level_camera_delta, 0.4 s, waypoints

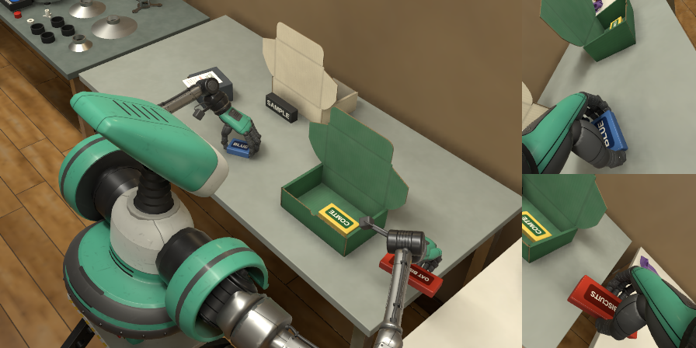R 350 1142 917, 0 100 -1, 63 0 78, 44, tips 14 15 124, 21 75 125, 4 75 125, -13 75 121, -27 70 109. L -59 1264 1483, 0 100 -1, -93 0 36, 70, tips 16 -5 124, 21 -90 125, 4 -91 125, -13 -91 121, -27 -88 109. Base. Camera 2066, 1 68 73, 100 -1 0

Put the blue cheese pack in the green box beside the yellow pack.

R500500501500500500485t501513498i500493499m499495499r499497499l500500500 L501440499500499500485t501484500i500507501m500503500r500502500l500501500 B500500500
